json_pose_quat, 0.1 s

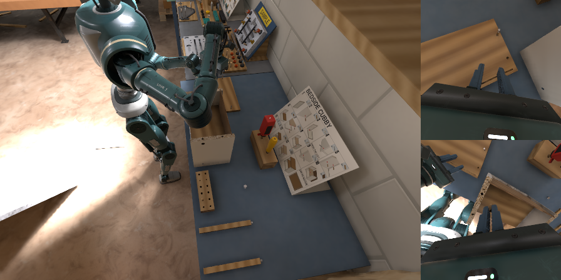R 353 -253 1140, 0 -2 -100, 48 -88 1, 6. L 413 -93 904, 40 -41 -82, -73 -69 -1, 30. Base. Camera 110 -866 1712, 19 50 -85, 94 -34 1
{"right": {"position": [0.353, -0.253, 1.140], "rotation": [0.007, 0.969, 0.248, -0.003], "gripper": 0.006}, "left": {"position": [0.413, -0.093, 0.904], "rotation": [0.114, 0.876, -0.379, 0.277], "gripper": 0.030}, "base": [0.000, 0.000, 0.000]}

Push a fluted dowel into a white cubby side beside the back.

{"right": {"position": [0.362, -0.231, 1.127], "rotation": [0.006, 0.969, 0.248, 0.000], "gripper": 0.000}}
